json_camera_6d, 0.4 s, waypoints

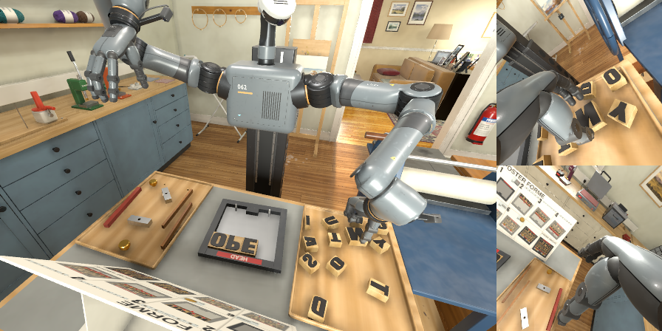R -289 -184 532, -2 84 55, -29 52 -80, 96, tips 17 -13 122, 29 106 123, 6 107 125, -18 107 121. L 314 178 628, -2 84 55, -7 55 -83, 55, tips 17 -11 124, 27 -82 125, 6 -82 125, -13 -40 66. Base. Camera 538, 2 -84 -55
{"right": {"position": [-0.289, -0.184, 0.532], "rotation": [0.956, 0.178, -0.233, -0.293, 0.519, -0.803], "gripper": 0.096, "thumb": [0.017, -0.013, 0.122], "index": [0.029, 0.106, 0.123], "middle": [0.006, 0.107, 0.125], "ring": [-0.018, 0.107, 0.121]}, "left": {"position": [0.314, 0.178, 0.628], "rotation": [0.997, 0.058, -0.046, -0.070, 0.546, -0.835], "gripper": 0.055, "thumb": [0.017, -0.011, 0.124], "index": [0.027, -0.082, 0.125], "middle": [0.006, -0.082, 0.125], "ring": [-0.013, -0.040, 0.066]}, "base": [0.000, 0.000, 0.000]}

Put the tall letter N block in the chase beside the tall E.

{"right": {"position": [-0.289, -0.183, 0.532], "rotation": [0.956, 0.178, -0.233, -0.293, 0.520, -0.803], "gripper": 0.096, "thumb": [0.017, -0.013, 0.122], "index": [0.029, 0.106, 0.124], "middle": [0.006, 0.107, 0.125], "ring": [-0.018, 0.107, 0.121]}, "left": {"position": [0.314, 0.192, 0.638], "rotation": [0.997, 0.058, -0.046, -0.070, 0.546, -0.835], "gripper": 0.055, "thumb": [0.017, -0.012, 0.124], "index": [0.026, -0.082, 0.125], "middle": [0.006, -0.082, 0.125], "ring": [-0.013, -0.041, 0.066]}, "base": [0.000, 0.000, 0.000]}
